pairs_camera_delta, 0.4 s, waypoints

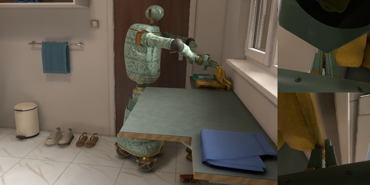R 615 -201 1989, 90 35 -27, 27 -92 -27, 7. L 637 -240 2127, 84 37 -40, -27 92 29, 7. Base. Camera 1289, 1 -97 -26

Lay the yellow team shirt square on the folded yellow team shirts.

R: position x=-85 y=+64 z=+32 rotation rx=+0.0 ry=+0.0 rz=-0.2 grip=-2 | L: position x=-85 y=+64 z=+32 rotation rx=-0.1 ry=+0.1 rz=-0.1 grip=-2 | base forward=+0 left=+0 turn_left=+0.0
